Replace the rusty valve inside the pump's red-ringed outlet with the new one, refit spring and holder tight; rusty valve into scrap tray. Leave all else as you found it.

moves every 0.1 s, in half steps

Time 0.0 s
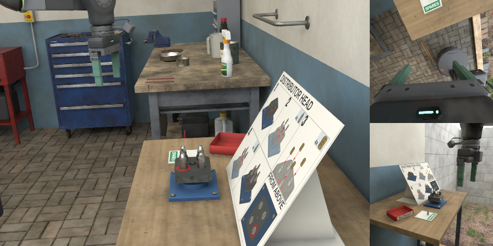C518 R440568547500600500474500403110e357490511

R498498498
B504501500
B515502500
B530504500
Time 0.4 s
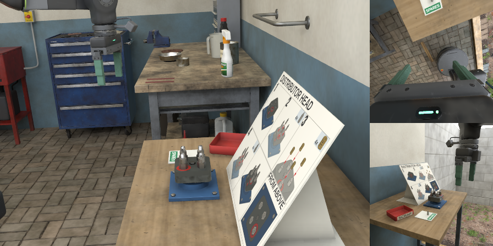C518 R444567547500600500474500403110e359490511

B543506501
B552508501
B556509500
B557508500
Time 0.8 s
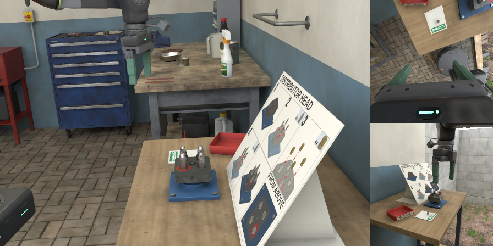C518 R464568547500600500474500403110e381490511

B554508501
B546507501
B535505500
B521503500
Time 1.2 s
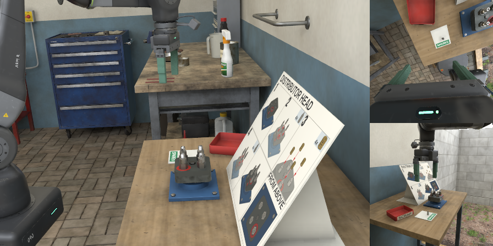C518 R485568547499600500474500403110e401490511

hold
hold
hold
hold
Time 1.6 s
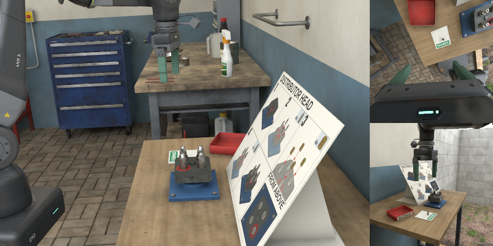C518 R486568547500600500474500403110e403490511

hold
hold
hold
R501502478500508500500
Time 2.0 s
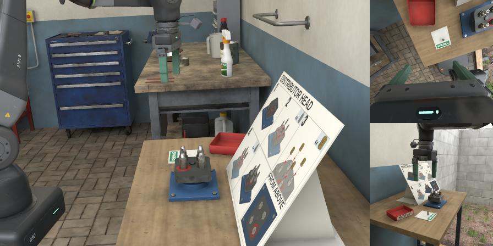C518 R487568546500600500474500404110e403490511

R506506453500518500460
R513510424500534500460
R519512403500550500460
R521514389500560498460
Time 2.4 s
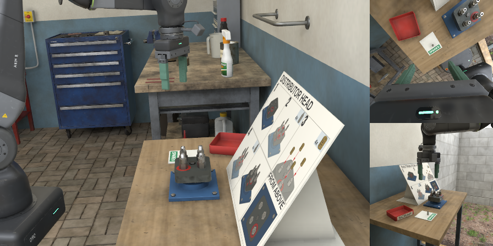C518 R490570532499600500451500413086e403490506

R520514385500564498460
R520512385500566500472
R520512385500568500500
R520514385500568500500
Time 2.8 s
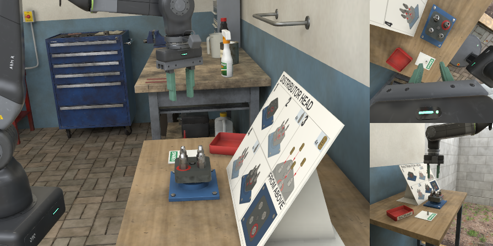C518 R495574503500600501412500453042e406489500

R521516387498564498500
R520520395498560498500
R515524410500554500500
R512528432500538500500
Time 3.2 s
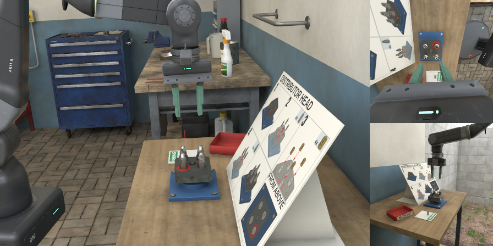C518 R499578484500600501400500491042e411491494

R507532455498522500500
R501530478498510500500
R499522494
R498512500
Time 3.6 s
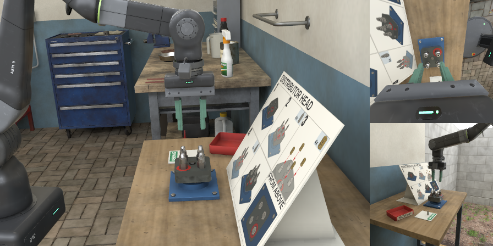C518 R500585478500600500400500501042e415492492

hold
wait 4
R496498500
hold
R496498500
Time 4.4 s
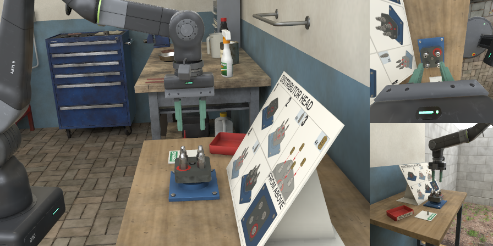C518 R500585478500600500400500501042e415492492

hold
R498498500
R496500500500502498488
R490514497500512498500
R481530496500522500500
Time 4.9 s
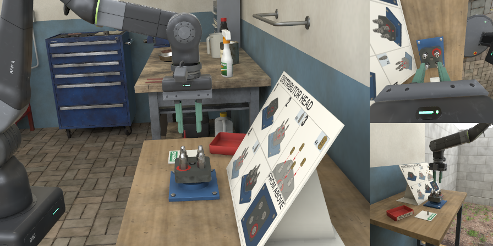C518 R499587477500600500400500507030e414492492

R475546493500534500500
R471554491500544500500
R477550495500548500500
R488542497500546500500
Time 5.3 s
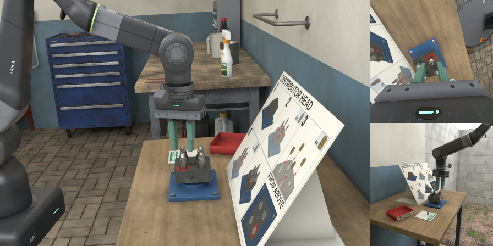C518 R494598476500600500408500539030e415493491

R496536498500532500500
R498534500500518500500
R498528500500508498500
R498520500500502498470
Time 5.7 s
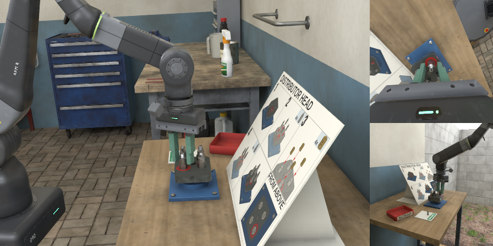C518 R494605476501600500413501550030e418494491

R498508500
R498502500500500500500
hold
hold
hold
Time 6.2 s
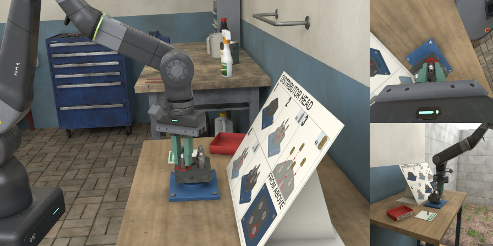C518 R494606476501600500413501550018e419494491

hold
hold
R496498500500454500500
R498498500500408500500
R498498500500390500500
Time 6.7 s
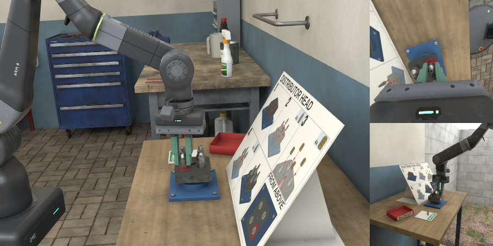C518 R494606476500600500400500509018e419494491

R498498500500388500500
R498498500500390500500
R498498500500392500500
R498498500500390498500
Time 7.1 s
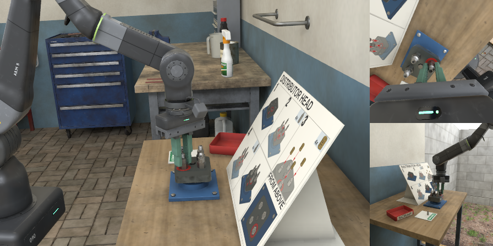C518 R494606476500600501427500432018e419494491

R498498500498390498500
R500498500498390498500
R500498502500390500500
R500498502500390500500
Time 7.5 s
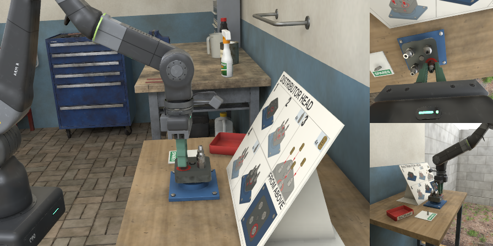C518 R494606476500600500501500400018e419494491

R500498502500390498500
R500498502500390498500
R500498502500390498500
R500498502500390498500
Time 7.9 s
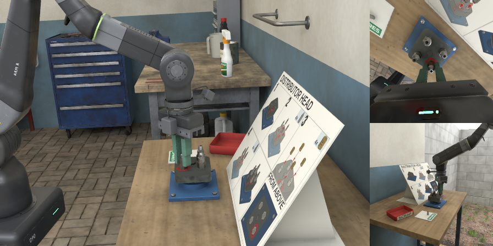C518 R494606476500600500575500433018e419494491

R498498502500392498500
R498498504500392498500
R498498504500390498500
R498498504500390498500
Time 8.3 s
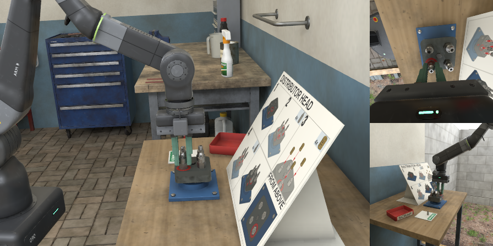C518 R494606476500600500600500499018e419494491

R498498504500390498500
R498498504500390498500
R497498504500390498500
R497498504500390500500
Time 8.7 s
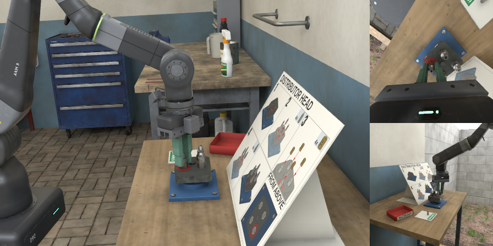C518 R494606476501600500560500580018e419494491

R496498502500398500500
R496498502500436500500
hold
hold
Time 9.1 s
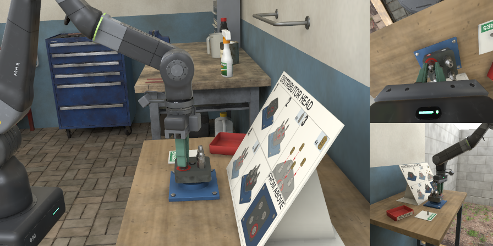C518 R494606476501600500525500597018e419494491

R496498502500500500500
hold
R498498500
hold
hold
hold
R498498500500500500510
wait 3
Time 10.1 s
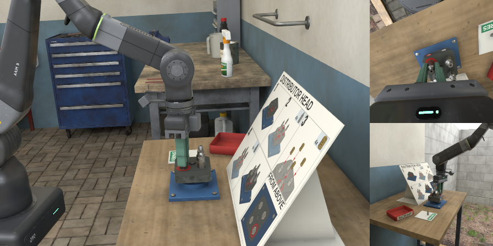C518 R494606476501600500525500597019e419494491

hold
hold
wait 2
R498498502500504500500
R498500502500538500500
